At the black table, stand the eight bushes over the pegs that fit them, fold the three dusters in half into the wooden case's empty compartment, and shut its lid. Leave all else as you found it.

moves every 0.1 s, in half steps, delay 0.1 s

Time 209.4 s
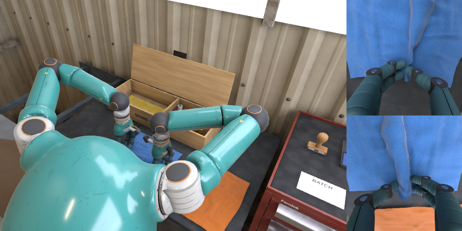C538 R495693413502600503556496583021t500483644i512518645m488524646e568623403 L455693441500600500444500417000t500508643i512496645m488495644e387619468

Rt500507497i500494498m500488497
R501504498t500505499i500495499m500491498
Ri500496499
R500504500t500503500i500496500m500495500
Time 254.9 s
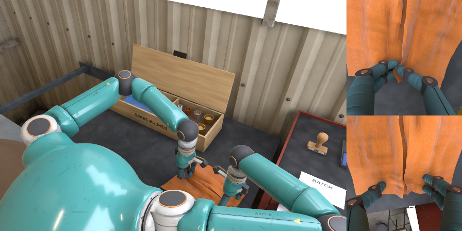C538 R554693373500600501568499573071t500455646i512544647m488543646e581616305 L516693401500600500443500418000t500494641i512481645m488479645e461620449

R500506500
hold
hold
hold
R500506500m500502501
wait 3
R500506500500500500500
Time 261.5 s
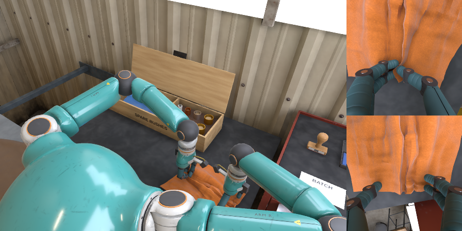C538 R554690373501600501568499573079t500448646i512543647m488544647e580616304 L516693401500600500443500418000t500494641i512481645m488479645e461620449

Rt500509500i500488500m500488500
Rt500509500i500490500m500489500
Rt500509500i500495500m500495500
Rt500511500i500496500m500496500
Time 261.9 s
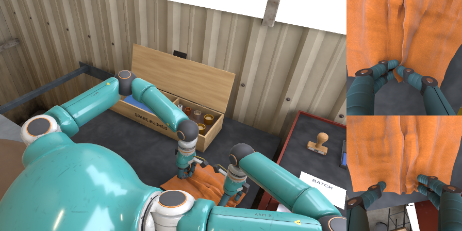C538 R554690373501600501568499573056t500458646i512531647m488531647e580616305 L516693401500600500443500418000t500494641i512481645m488479645e461620449

Rt500512500
Rt500502499i500497499m500496499
Rt500505499i500494499m500493499
Ri500499500m500498500
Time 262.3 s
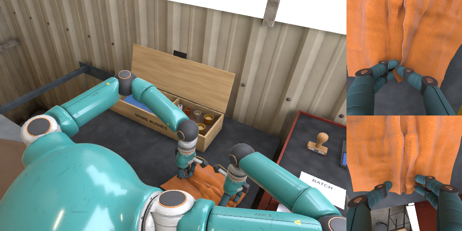C538 R554690373501600501568499573044t500467646i512528646m488528646e580616305 L516693401500600500443500418000t500494641i512481645m488479645e461620449

Rt500509499i500496500m500496500
R500502500t500502501i500503501m500503501
Rm500503500
hold
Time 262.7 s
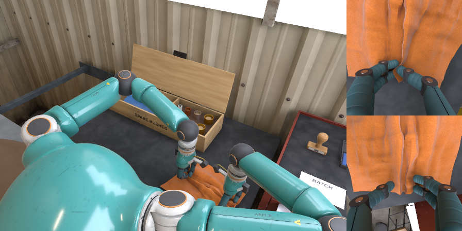C538 R554691373501600501568499573036t500473645i512526646m488525647e580616305 L516693401500600500443500418000t500494641i512481645m488479645e461620449

Rt500499500
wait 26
R498502499t500496500i500505500m500504500
hold
R498504496t500496500
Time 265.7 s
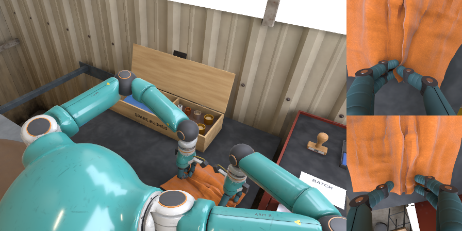C538 R554691373501600501568499573043t500469646i512530647m488530646e580616305 L516693401500600500443500418000t500494641i512481645m488479645e461620449

R498504496m500502500
R499504497
R500506500
R500506500
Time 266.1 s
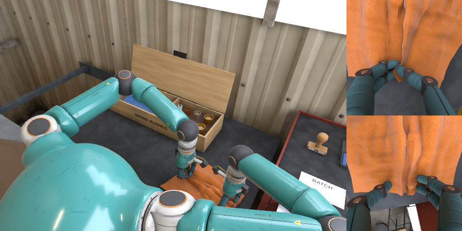C538 R554692372501600501568499573049t500467646i512533647m488532646e580616304 L516693401500600500443500418000t500494641i512481645m488479645e461620449

hold
hold
hold
R500502500
R500506500
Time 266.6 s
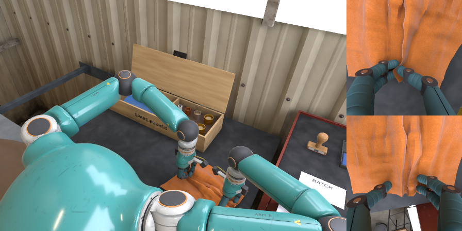C538 R554692372501600501568498573049t500467646i512533647m488532646e581616304 L516693401500600500443500418000t500494641i512481645m488479645e461620449

R500508500
R500508500
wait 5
R500506500
Rm500501501
hold
Ri500499500
Rt500499500
hold
Rt500502500i500498500m500498500
Rt500508499i500494499m500494499
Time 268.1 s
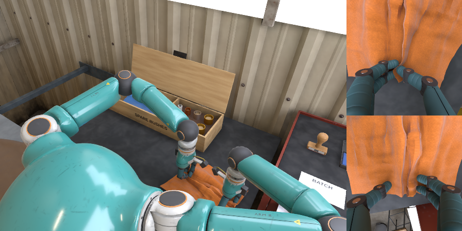C538 R554693372501600501568498573049t500466645i512532647m488532647e581616305 L516693401500600500443500418000t500494641i512481645m488479645e461620449

Rt500513497i500490498m500491498
Rt500515497i500490498m500489498
Rt500513497i500492498m500489498
R500506500t500506499i500495499m500492499
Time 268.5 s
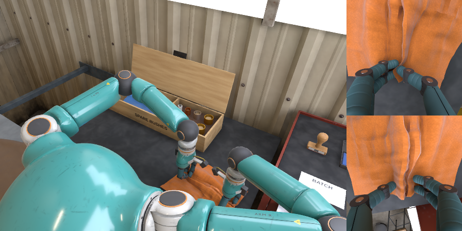C538 R554693372501600501568498573027t500480643i512522645m488526645e581616305 L516693401500600500443500418000t500494641i512481645m488480645e461620449

R499506497500500500500t500501501i500498500m500494500
R498506496t500498502i500500501
R498508496t500497502m500497501
hold
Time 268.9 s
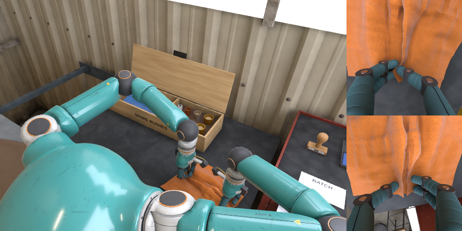C538 R554693373502600502568497573024t500481644i512521646m488524646e581616305 L516693401500600500443500418000t500494641i512481645m488479645e461620449

Rt500496502i500501501
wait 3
R498508496t500499501i500498500m500495500
Rt500503499i500495499m500492499
R498506496t500508498i500491498m500488498
Rt500508497
Rt500507498i500494498m500488497
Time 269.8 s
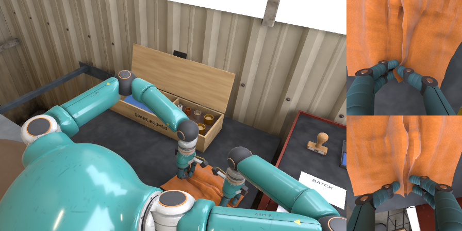C538 R554693373502600502568497573013t500487642i512515645m488520646e581616305 L516693401500600500443500418000t500494641i512481645m488479645e461620449

Rt500505499i500495499m500489498
R499506497
Rt500503500i500497500m500492499
Rt500504499i500497499m500492498
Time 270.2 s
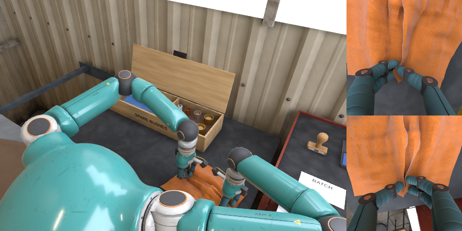C538 R554693372502600502568497573004t500491642i512510644m488514645e581616305 L516693401500600500443500418000t500494641i512481645m488479645e461620449

Rt500504499i500496499
Rt500504499m500492498
R498506499
Rt500504499i500496499
R499506497m500495499
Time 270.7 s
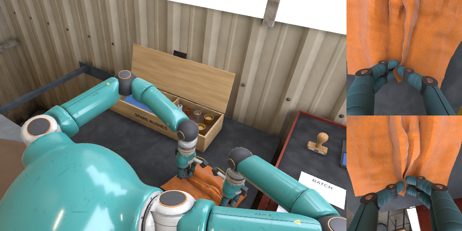C538 R554693372502600502568497573000t500492642i512510644m488510644e581616305 L516693401500600500443500418000t500494641i512481645m488479645e461620449

Ri500495499
Rt500504498m500495499
Rt500505498
Rm500494499
hold
Ri500495499
hold
Ri500494498
Rt500505498
Rm500494498
hold
R498506499 L498506499
R498504499 L498504499
R498502499 L498502499
R498498499 L498498499
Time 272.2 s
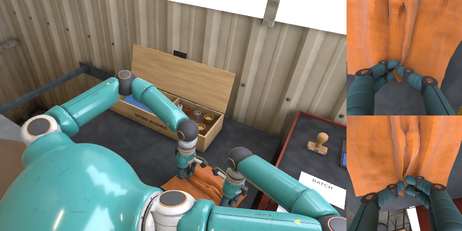C538 R554693372502600502568498573000t500493642i512509645m488508644e581616305 L516693401500600500443500418000t500494641i512481645m488480645e461620449

R498492499 L498494499
R500488500t500506498 L500490500
R500486500 L500486500
R502486501m500495498 L500486500
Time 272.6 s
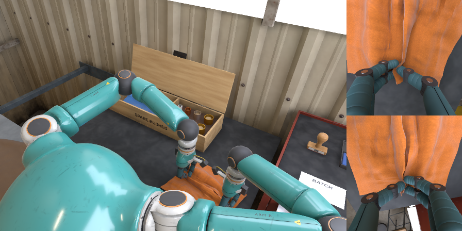C538 R554691372501600501568498573000t500493642i512507644m488508644e580616304 L516691401499600499443499418000t500494641i512482645m488480645e461619449

R502486501502498501500i500495498m500494498 L501486498
R501484503 L501484498
R501480503499498502500t500506498 L500480500500498500500
R502476504497496501500 L500476500
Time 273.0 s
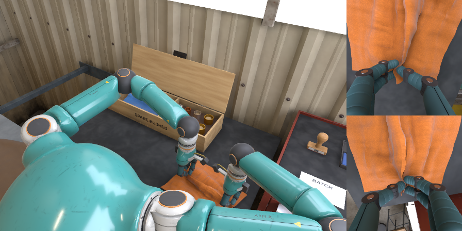C538 R554688373501600502567498574000t500494642i512507644m488507645e580615303 L516688401499600499443499418000t500494641i512482645m488480645e460617449

R501470506 L498470499
R503464507500494500500i500494498 L499464497
R506462506500492500500t500506497m500493498 L499460497
R506460506499494502500 L499460497500498500500
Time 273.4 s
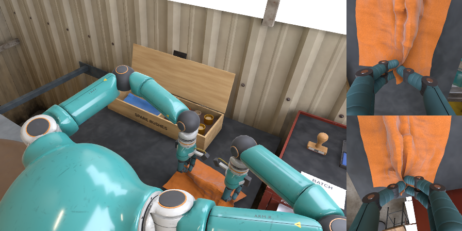C538 R554681374500600501564499577000t500494643i512507645m488508645e580613304 L516681400500600499444499417000t500494641i512482645m488480645e460613449

R505460508499494502500 L499460497
R503460507499494502500t500507497i500494498 L498462499
R503462507498494499500m500493497 L498462499
R505462508498492499500 L499460497
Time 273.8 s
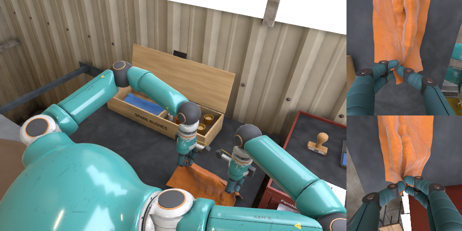C538 R555672375499600500561500579000t500494643i512507645m488507645e580612305 L515672400500600499445499417000t500494641i512482645m488480645e459609448

R505462508i500494498 L499462497500498500500
R504466505499496502500 L499468497
R502474504500496500500 L498474499
R502484504500496500500t500508497i500493497 L498482499
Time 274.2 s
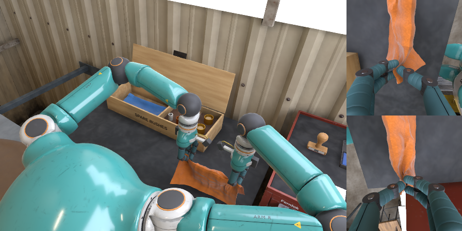C538 R556664376499600500558501582000t500494643i512507645m488507645e580612306 L515665399500600499445499416000t500494641i512482645m488480645e458605447

R501490503 L500490500
Rm500492497 Le501492496
hold
hold
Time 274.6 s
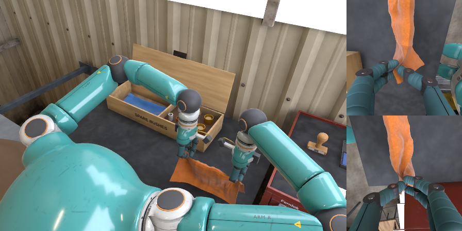C538 R556663377499600500556500583000t500494643i512507645m488507646e580612307 L515663399500600499445499416000t500494641i512482645m488480645e458604447

Rt500508496
hold
hold
hold
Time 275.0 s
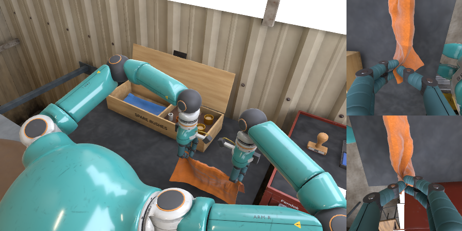C538 R556663377499600500556500583000t500494643i512507645m488507646e580612307 L515663399500600499445499416000t500494641i512482645m488480645e458604447

hold
hold
hold
hold
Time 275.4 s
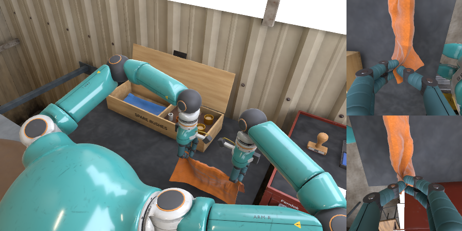C538 R556663377499600500556500583000t500494643i512507645m488507646e580612307 L515663399500600499445499416000t500494641i512482645m488480645e458604447

hold
hold
hold
hold
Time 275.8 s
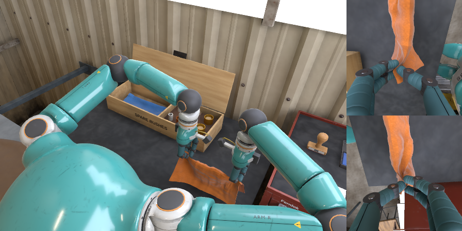C538 R556663377499600500556500583000t500494643i512507645m488507646e580612307 L515663399500600499445499416000t500494641i512482645m488480645e458604447

B501500505
B505500519
B511500537
B515500551
B516501557
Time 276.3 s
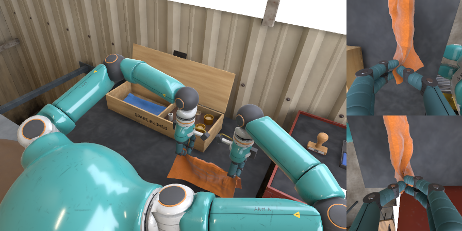C538 R555663387499600500550500587000t500494643i512507645m488507646e585612323 L512663407500600500452500412000t500494641i512482645m488480645e449604451

B515501551
B511500539
B505500521
hold
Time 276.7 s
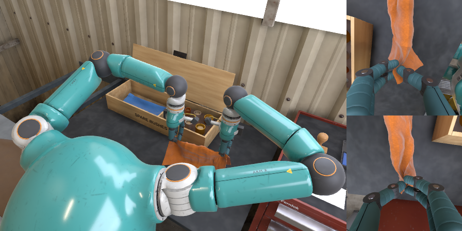C538 R550663408500600499538501593000t500494643i512507645m488507646e588612345 L505663421500600499464499407000t500494641i512482645m488480645e438604455

hold
hold
hold
hold
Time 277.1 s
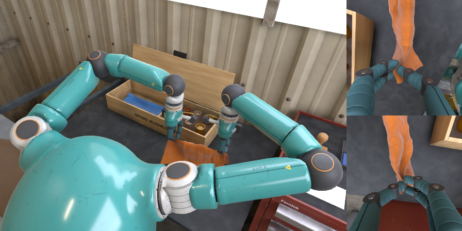C538 R550663408499600500538500593000t500494643i512507645m488507646e588612344 L504663421500600499464499407000t500494641i512482645m488480645e438604455

hold
hold
hold
hold
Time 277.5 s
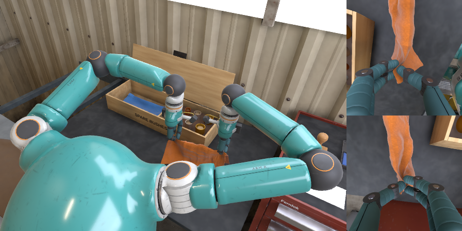C538 R550663408499600500538500593000t500494643i512507645m488507646e588612344 L504663421500600499464499407000t500494641i512482645m488480645e438604455

hold
hold
hold
hold
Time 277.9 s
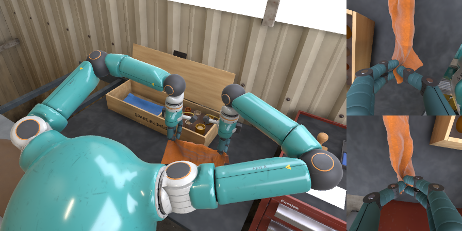C538 R550663408499600500538500593000t500494643i512507645m488507646e588612344 L504663421500600499464499407000t500494641i512482645m488480645e438604455

hold
R491500503 L491500506
R479500510500502500500 L481500514500502500500
R464498519500504500500 L466498526500506500500
